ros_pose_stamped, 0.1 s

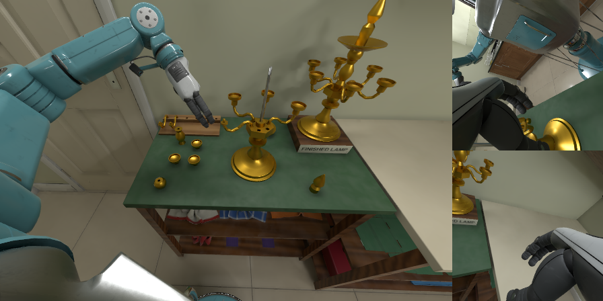R 455 -332 295, 5 12 -99, 91 -41 0, 52, tips 15 13 124, 24 80 125, 6 80 125. L 492 258 228, 27 -26 -93, 59 80 -5, 59, tips 15 -9 124, 24 -84 125, 7 -84 125. Base. Camera 171 34 489, 63 30 -72, 43 -90 0
right_pose: {position: {x: 0.4547, y: -0.3317, z: 0.2948}, orientation: {x: -0.838, y: -0.542, z: -0.056, w: 0.037}}
right_gripper: {position: 0.0524}
right_thumb: {thumb_x: 0.0153, thumb_y: 0.0129, thumb_z: 0.1244}
right_index: {index_x: 0.0241, index_y: 0.0804, index_z: 0.1253}
right_middle: {middle_x: 0.0059, middle_y: 0.0800, middle_z: 0.1252}
left_pose: {position: {x: 0.4923, y: 0.2578, z: 0.2284}, orientation: {x: 0.302, y: 0.934, z: -0.084, w: 0.174}}
left_gripper: {position: 0.0595}
left_thumb: {thumb_x: 0.0151, thumb_y: -0.0094, thumb_z: 0.1243}
left_index: {index_x: 0.0237, index_y: -0.0839, index_z: 0.1252}
left_middle: {middle_x: 0.0067, middle_y: -0.0838, middle_z: 0.1250}
base: {forward: 0.0000, left: 0.0000, turn_left: 0.000}

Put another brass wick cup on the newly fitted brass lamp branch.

right_pose: {position: {x: 0.4545, y: -0.3318, z: 0.2946}, orientation: {x: -0.838, y: -0.542, z: -0.055, w: 0.037}}
right_gripper: {position: 0.0523}
right_thumb: {thumb_x: 0.0154, thumb_y: 0.0128, thumb_z: 0.1244}
right_index: {index_x: 0.0241, index_y: 0.0806, index_z: 0.1253}
right_middle: {middle_x: 0.0059, middle_y: 0.0796, middle_z: 0.1251}
left_pose: {position: {x: 0.4880, y: 0.2805, z: 0.1934}, orientation: {x: 0.246, y: 0.959, z: -0.057, w: 0.127}}
left_thumb: {thumb_x: 0.0151, thumb_y: -0.0098, thumb_z: 0.1243}
left_index: {index_x: 0.0236, index_y: -0.0838, index_z: 0.1250}
left_middle: {middle_x: 0.0066, middle_y: -0.0838, middle_z: 0.1250}
base: {forward: 0.0001, left: 0.0000, turn_left: 0.000}
